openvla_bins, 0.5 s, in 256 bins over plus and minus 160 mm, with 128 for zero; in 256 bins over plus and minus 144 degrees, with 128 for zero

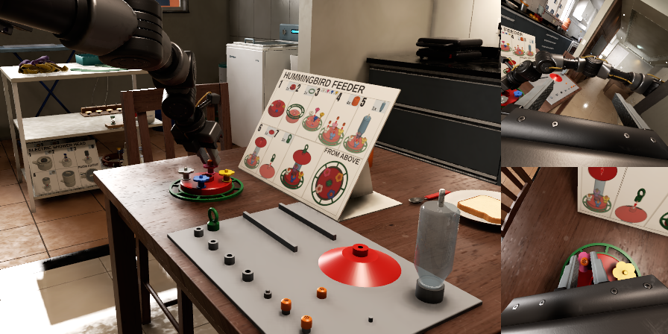R -100 -20 1209, 27 62 73, 89 13 -44, 23. L -446 -308 984, 81 24 -53, -52 -10 -85, 110. Base. Camera 422, 0 -95 -31

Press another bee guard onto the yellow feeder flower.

131 112 116 128 128 128 57 128 128 128 128 128 128 255 128 128 128
